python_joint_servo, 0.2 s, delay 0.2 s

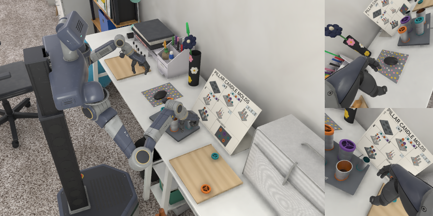R joints 57 59 -79 98 48 -68 18, 537 -205 125, 0 0 -100, 95 30 0, 66, tips 15 6 124, 24 87 126, 6 87 125, -10 41 66, -22 40 59. L joints 84 53 -70 108 67 -81 -15, 441 329 163, 0 -1 -100, -91 42 0, 55, tips 15 -12 125, 24 -82 125, 6 -81 125, -10 -40 66, -22 -39 59. Torso joints 521. Base. Camera -19 -1336 1323, 26 72 -65, 94 -35 -1
right.servo_j([0.990, 1.024, -1.384, 1.719, 0.841, -1.186, 0.319])
right.gripper.move(0.066)
right.move_thumb(0.015, 0.006, 0.124)
right.move_index(0.024, 0.087, 0.126)
right.move_middle(0.006, 0.087, 0.125)
right.move_ring(-0.010, 0.041, 0.066)
right.move_little(-0.022, 0.040, 0.059)
left.servo_j([1.471, 0.933, -1.215, 1.877, 1.178, -1.409, -0.258])
left.gripper.move(0.055)
left.move_thumb(0.015, -0.012, 0.125)
left.move_index(0.024, -0.082, 0.125)
left.move_middle(0.006, -0.081, 0.125)
left.move_ring(-0.010, -0.040, 0.066)
left.move_little(-0.022, -0.039, 0.059)
torso.move(0.521)
base.move(0.000, 0.000, 0.000)

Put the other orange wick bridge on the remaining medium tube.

right.servo_j([1.245, 1.000, -1.390, 1.696, 0.921, -1.149, 0.139])
right.move_middle(0.006, 0.088, 0.125)
right.move_ring(-0.010, 0.041, 0.065)
right.move_little(-0.021, 0.039, 0.060)
left.move_little(-0.021, -0.039, 0.060)
